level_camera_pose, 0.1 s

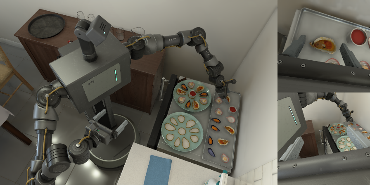R -107 835 403, 55 24 80, 83 -17 -52, 110. L 627 1246 762, 59 78 -18, -29 0 -96, 87. Base. Camera 1256, 0 84 54, 100 0 0
R473709351555524580583483448110 L657812440559578482471500404087 B500500500

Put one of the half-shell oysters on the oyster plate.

L658814440560578483472500404087
